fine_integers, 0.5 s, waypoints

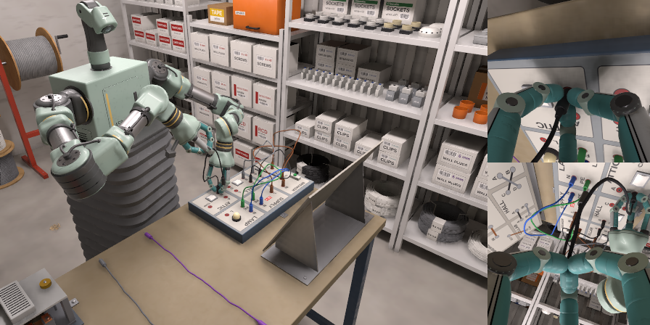R 443 -9 307, 38 52 -77, -81 59 0, 0, tips 0 -9 134, 7 4 134, -6 4 134. L 377 129 57, 1 -32 -95, -10 94 -32, 8, tips 0 7 143, 11 -8 146, -13 -9 146. Base. Camera 1012 -833 841, -41 76 -50, 88 47 -1
44280,-928,30692,-11319,22212,4085,0,0,-915,13381,652,379,13385,-551,375,13424,37688,12948,5723,1549,-30937,5130,812,0,692,14309,1145,-819,14632,-1257,-854,14637,0,0,0

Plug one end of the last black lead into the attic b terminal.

44234,-857,30773,-11319,22208,4086,0,0,-205,12902,-291,-174,12664,427,-232,12676,37621,15183,11723,1433,-30883,4938,3818,0,2545,14612,2453,-1472,14610,-2435,-1440,14650,32,0,2
